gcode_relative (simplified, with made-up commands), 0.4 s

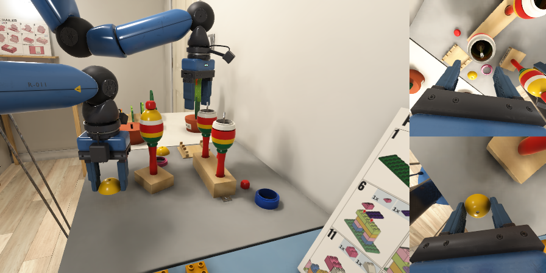R 293 -39 50, 0 2 -100, 97 -22 0, 51. L 539 95 204, 0 0 -100, -80 -60 0, 68. Base. Camera 347 -536 339, 31 89 -34, 95 -31 4

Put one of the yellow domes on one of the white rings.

T1 G91 G1 X26.2 Y-12.3 Z73.1 A4.2 B-0.9 C4.1 S38.8
T2 G91 G1 X-48.4 Y65.5 Z-32.1
